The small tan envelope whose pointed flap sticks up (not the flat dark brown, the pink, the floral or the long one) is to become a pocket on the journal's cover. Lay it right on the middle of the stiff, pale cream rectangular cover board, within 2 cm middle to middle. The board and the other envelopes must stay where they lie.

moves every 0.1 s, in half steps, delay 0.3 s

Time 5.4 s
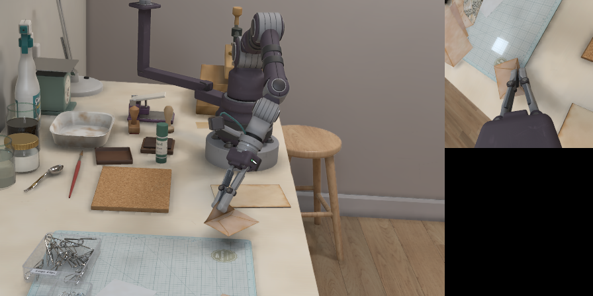C521 R511642559457578455437509577001e530571613

R539500628519550512500e523500507
R540502629519550512500e515510500
R540506629517548511500e517516496
R539514626515544510500
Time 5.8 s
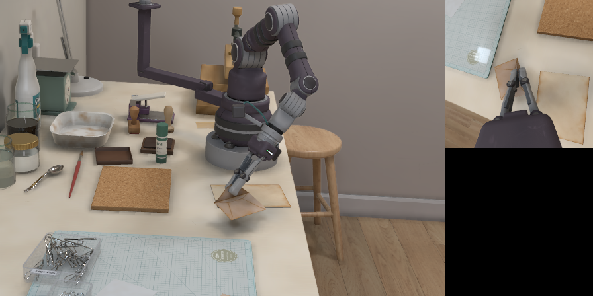C521 R517642579444579475458498591001e535569616

R532530606512534507500
R526546580509522506500
R515550549
R509546525
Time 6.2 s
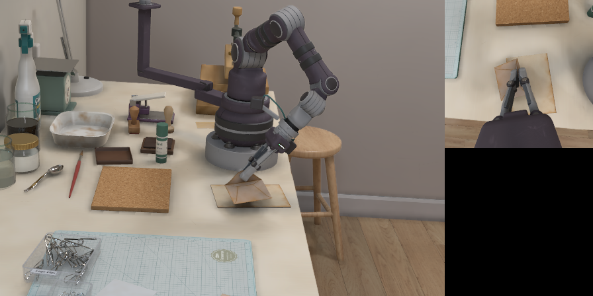C521 R523644598436577496480489597001e538572615

R503530510
hold
hold
hold
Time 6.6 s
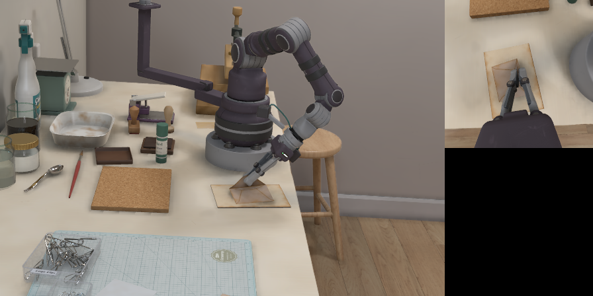C521 R525651604435576501485486598001e541577613

hold
R502500501500500500526
R502498501
hold
R500498500500500500540
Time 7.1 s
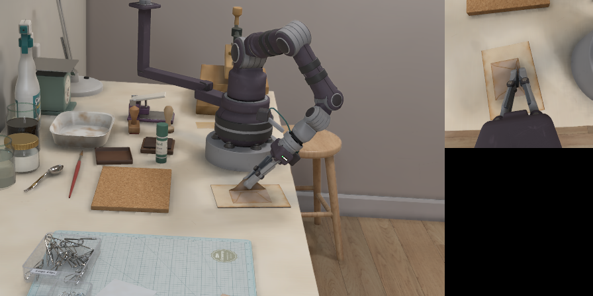C521 R525651604435576501485486598001e541578613

R500498500500500500536
R500496500500500500540
R504488500500500500540
R509476499500500500540
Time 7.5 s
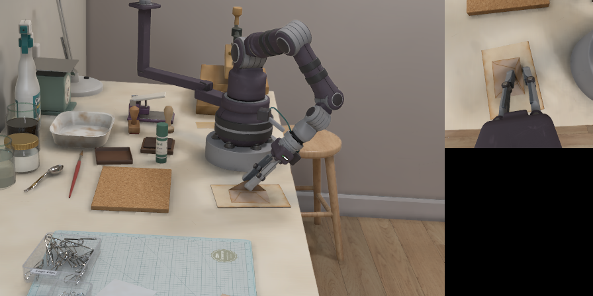C521 R525651604435576501485486598026e541577613

R520452499500500500540
R526432500500500500539
R532416500
R532412500
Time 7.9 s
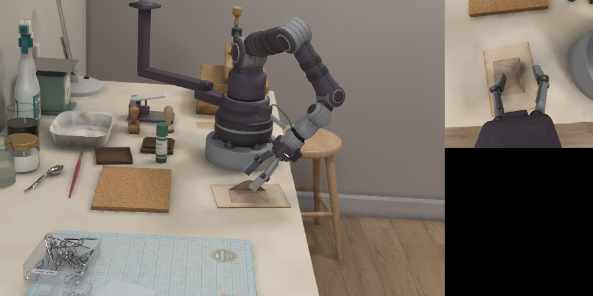C521 R527648604435576501485486598062e541575615

R528424501
R521442502502502501500
R513464501
hold
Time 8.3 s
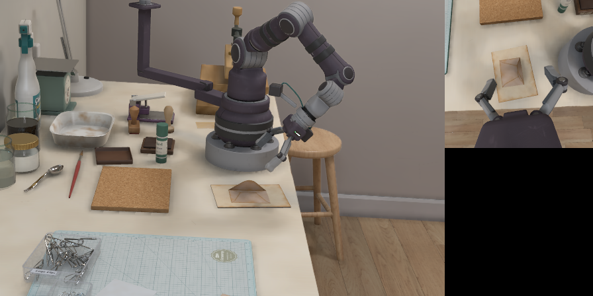C521 R532635604435576500485487598092e542568620

hold
hold
hold
hold
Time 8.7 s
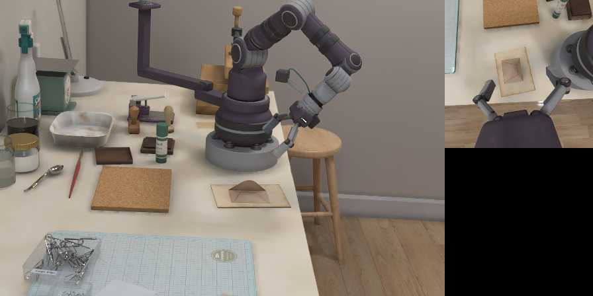C521 R533630604435576501486486598092e543566622

hold
hold
hold
hold
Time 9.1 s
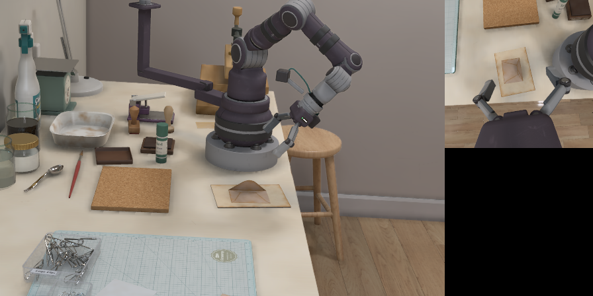C521 R533630604435576502486486598092e543566622

hold
hold
hold
hold
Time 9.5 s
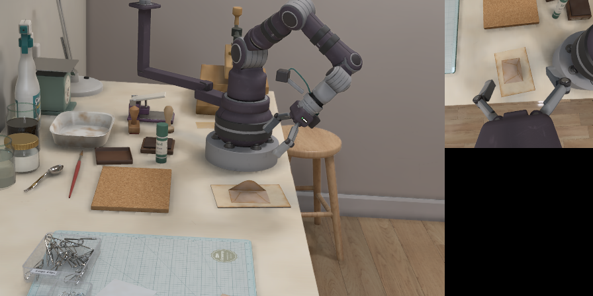C521 R533630604435576501486486598092e543566622

done
